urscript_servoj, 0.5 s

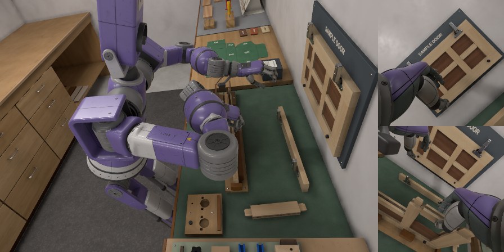R joints 109 24 -94 136 48 -100 108, 377 5 238, 3 3 -100, 100 2 3, 14, tips 15 31 124, 24 61 126, 7 61 125, -10 43 56. L joints 62 62 -52 132 1 -62 64, 539 198 289, 63 5 -77, -77 14 -62, 40, tips 15 -19 125, 24 -74 125, 6 -74 125, -10 -40 66. Torso joints 469. Base. Camera 395 -691 908, -18 72 -67, 98 7 -19
servoj([1.8951, 0.4266, -1.6397, 2.3752, 0.8330, -1.7513, 1.8931]) # right
rq_move(217) # right
set_thumb([0.015, 0.031, 0.124]) # right
set_index([0.024, 0.061, 0.126]) # right
set_middle([0.007, 0.061, 0.125]) # right
set_ring([-0.010, 0.043, 0.056]) # right
servoj([1.0852, 1.0785, -0.9011, 2.3086, 0.0103, -1.0880, 1.1241]) # left
rq_move(149) # left
set_thumb([0.015, -0.019, 0.125]) # left
set_index([0.024, -0.074, 0.125]) # left
set_middle([0.006, -0.074, 0.125]) # left
set_ring([-0.010, -0.040, 0.066]) # left
set_torso([0.469])
set_base([0.000, 0.000, 0.0000])

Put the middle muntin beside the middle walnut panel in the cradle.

servoj([1.8250, 0.4313, -1.7446, 2.3384, 0.7124, -1.6839, 1.9101]) # right
rq_move(254) # right
set_thumb([0.019, 0.054, 0.116]) # right
set_index([0.022, 0.048, 0.122]) # right
set_middle([0.005, 0.050, 0.121]) # right
set_thumb([0.015, -0.019, 0.124]) # left
